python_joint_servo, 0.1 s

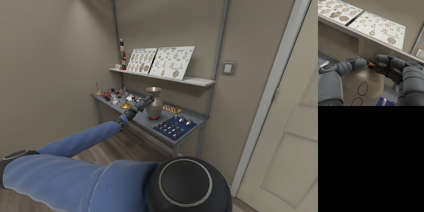R joints 79 -4 99 110 -22 2 -9, 451 -985 969, -24 -93 27, -87 33 37, 21, tips 0 -23 158, 15 21 160, -15 21 160. Torso joints 432. Base. Head -72 22. Camera 84 -94 1285, 28 -88 -38, -95 -31 0
arm.servo_j([1.386, -0.064, 1.731, 1.914, -0.377, 0.040, -0.158])
arm.gripper.move(0.021)
arm.move_thumb(0.000, -0.023, 0.158)
arm.move_index(0.015, 0.021, 0.160)
arm.move_middle(-0.015, 0.021, 0.160)
torso.move(0.432)
base.move(0.000, 0.000, 0.000)
head.move(-1.259, 0.390)

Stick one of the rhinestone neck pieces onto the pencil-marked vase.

arm.servo_j([1.382, -0.070, 1.733, 1.918, -0.378, 0.043, -0.154])
arm.move_index(0.015, 0.020, 0.160)
head.move(-1.258, 0.390)
